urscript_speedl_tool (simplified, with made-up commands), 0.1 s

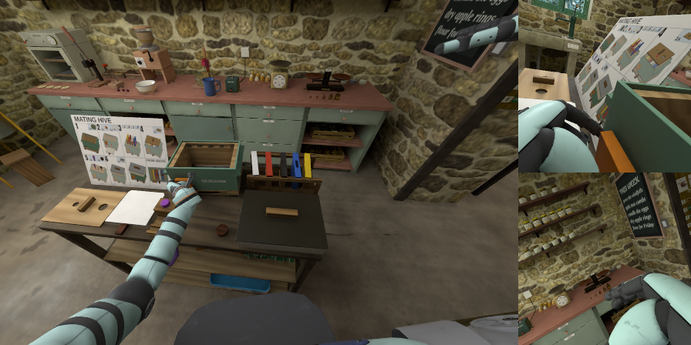R 269 43 296, -60 35 72, 76 -3 65, 81, tips 13 -10 103, 18 89 104, 3 90 105. L -334 565 513, 2 51 86, 100 0 -3, 38, tips 13 -5 105, 13 -74 106, 6 -38 53. Base. Head -6 45. Camera 1566, 0 71 71, 100 0 0

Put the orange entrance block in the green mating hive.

right: speedl(in_tool([0.000, 0.000, 0.000, 0.00, 0.00, 0.00]), a=5)
right: rq_move(0)
right: set_thumb([0.000, 0.000, 0.000])
right: set_index([0.000, 0.000, 0.000])
right: set_middle([0.000, 0.000, 0.000])
left: speedl(in_tool([-0.023, -0.001, 0.015, 0.00, -0.05, 0.00]), a=5)
left: rq_move(182)
left: set_thumb([0.000, 0.000, 0.000])
left: set_index([0.000, 0.000, 0.000])
left: set_middle([0.000, 0.000, 0.000])
set_base([0.000, 0.000, 0.00])
set_head([0.00, 0.00])
